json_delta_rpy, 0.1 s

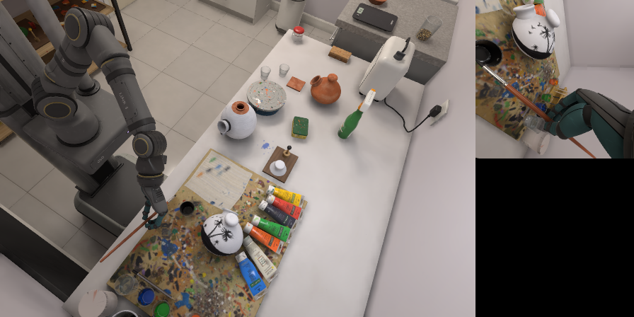R 487 -137 930, -27 -59 -76, 95 -29 -11, 7, tips 13 33 104, 18 50 105, 4 54 105. Base. Camera 750 -212 1633, -18 46 -87, 87 49 8

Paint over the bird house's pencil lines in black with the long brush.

{"arm": {"position": {"x": 6.3, "y": 7.7, "z": 3.8}, "rotation": {"roll": -3.5, "pitch": 0.6, "yaw": -0.8}, "grip": 0.05}}
